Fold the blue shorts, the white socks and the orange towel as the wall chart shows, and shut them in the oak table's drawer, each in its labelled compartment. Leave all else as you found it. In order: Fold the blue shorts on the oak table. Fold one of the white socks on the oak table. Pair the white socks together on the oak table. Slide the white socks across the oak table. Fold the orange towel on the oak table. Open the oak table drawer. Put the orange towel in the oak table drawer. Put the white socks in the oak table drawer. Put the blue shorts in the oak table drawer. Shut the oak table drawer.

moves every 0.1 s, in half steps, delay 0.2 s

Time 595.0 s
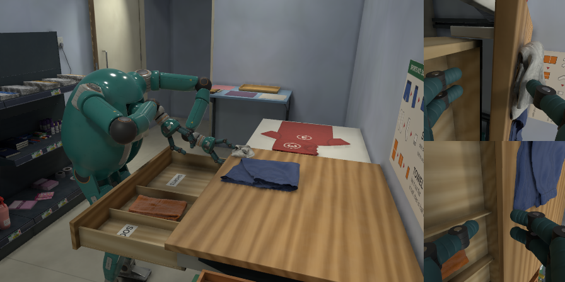C519 R477631598568571480568430480037t500473645i512526647m488526647e425593536 L525660655590534473533406490076t500547646i512454647m488454647e489583718

L503494499505500513500
L503492499504500515500
L503492497504500515500
L503492497503500512500
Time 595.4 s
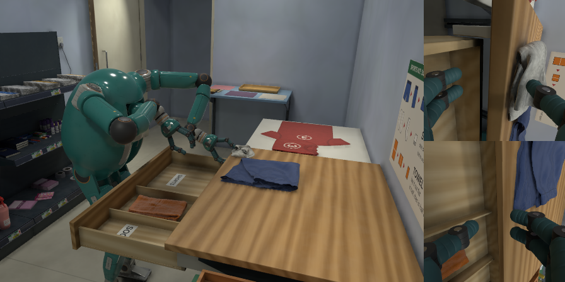C519 R477631598567571480568430480037t500473645i512526647m488526647e425593536 L525659654587542474540409488076t500547646i512454647m488454647e489578719

L503494497503500512500
L504494500505500513500
L504494500505500513500
L503492497502500514500
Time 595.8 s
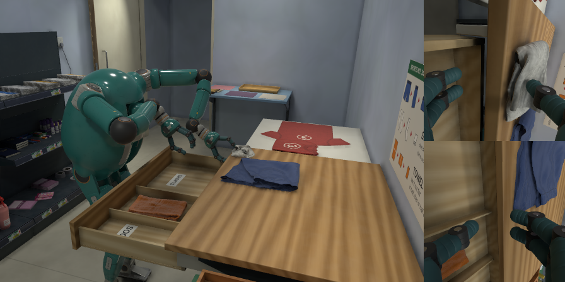C519 R477631598567571480568430480037t500473645i512526647m488526647e425593536 L526658654581553475550415485076t500547646i512454647m488454647e489573721

L503494497504500515500
L505494498505500513500
L505494498505500513500
L505492498503500512500
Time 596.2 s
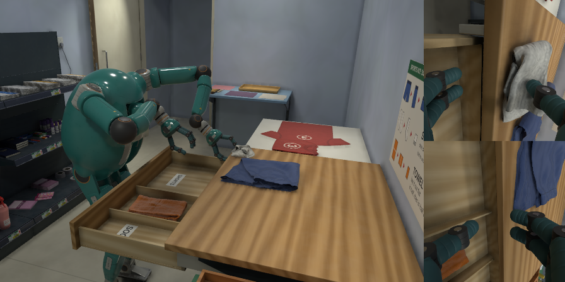C519 R477631598567571480568430480037t500473645i512526647m488526647e425593536 L527656654575562477559421482076t500547646i512454647m488454647e488568721

L505494498503500512500
L505494498503500512500
L503496499502500510500
hold
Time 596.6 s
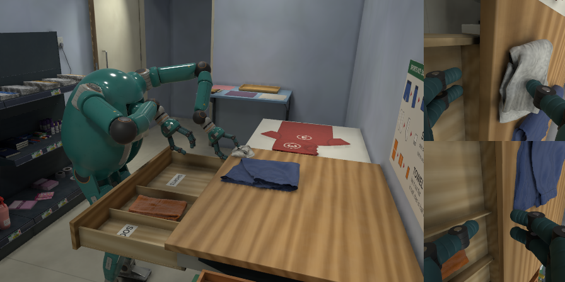C519 R477631598567571480568430480037t500473645i512526647m488526647e425593536 L528655653569569479566428480076t500547646i512454647m488454647e488563721

hold
hold
L500492500501500503500t500505500i500495500m500495500
L498484499502500505500t500513500i500487500m500487500
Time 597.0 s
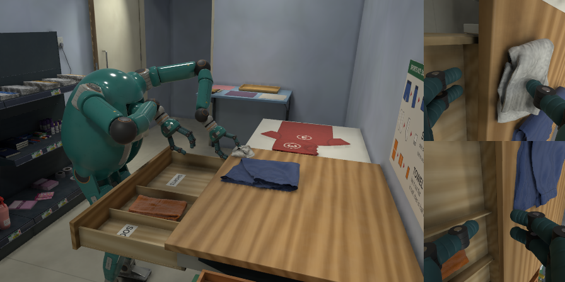C519 R477631598567571480568430480037t500473645i512526647m488526647e425593536 L528655653566572480569431479076t500547646i512454647m488454647e487561721

L501478498502500505500t500521500i500479500m500481500
L500480500502500505500t500521500i500479500m500483500
L502480501501500507500t500512500i500487499m500486499
L500480500503500508500t500506499i500494499
